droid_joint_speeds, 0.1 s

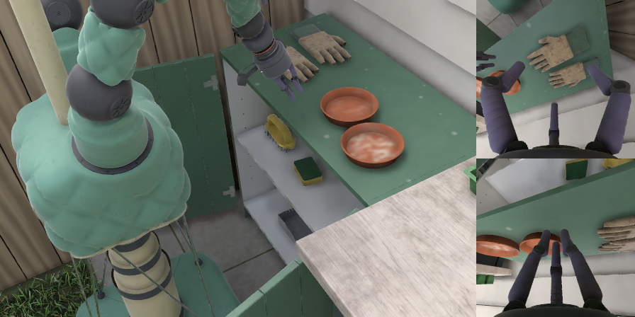R joints -22 27 52 83 -83 33 81, 523 -11 868, 39 -11 -91, -20 96 -20, 20. L joints -1 36 6 82 -24 58 14, 605 210 1028, 0 0 -100, 0 100 0, 102. Torso joints 264. Camera -53 -1049 1723, 26 69 -67, 89 -44 -11

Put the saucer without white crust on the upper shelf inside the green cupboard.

[0.00, 0.00, 0.00, 0.00, 0.00, 0.00, 0.00, 0.64, 0.00, 0.00, 0.00, 0.00, 0.00, 0.00, 0.00, 0.00, 0.000]
